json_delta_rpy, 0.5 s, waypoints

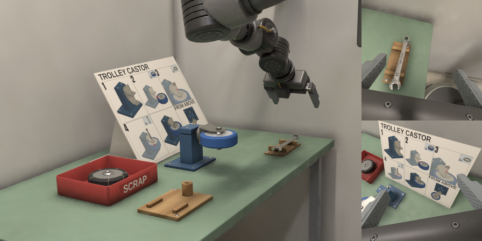R 604 -262 369, 66 39 -63, 54 -84 5, 110. L 351 -186 165, -8 -70 -71, -99 12 -1, 110. Base. Camera -53 1321 472, 44 -87 -22, -89 -45 -4

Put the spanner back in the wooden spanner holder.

{"done": true}
